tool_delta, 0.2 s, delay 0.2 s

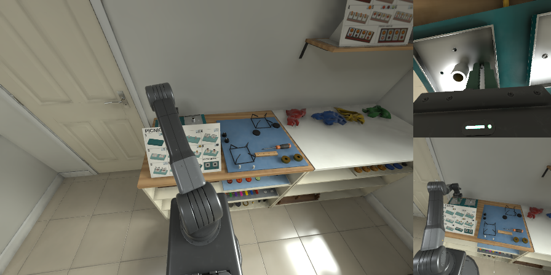R -260 687 826, 0 100 0, 99 0 10, 8. Base. Head -6 46. Camera 759, 0 72 69, 100 0 0

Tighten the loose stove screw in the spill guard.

R500501500500500598492 B500500500
